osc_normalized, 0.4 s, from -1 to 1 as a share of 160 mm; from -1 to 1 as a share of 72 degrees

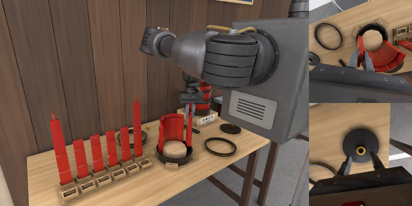R 498 -469 76, -1 0 -100, -1 -100 0, 54. L 455 -27 237, 0 0 -100, 51 86 0, 16. Base. Camera -191 620 631, 78 -52 -35, -56 -83 0

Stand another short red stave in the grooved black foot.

[0.000, 0.000, 0.000, 0.000, 0.000, 0.000, 0.02, -0.002, 0.001, -0.010, 0.000, 0.000, 0.000, 0.83, 0.000, 0.000, 0.000]
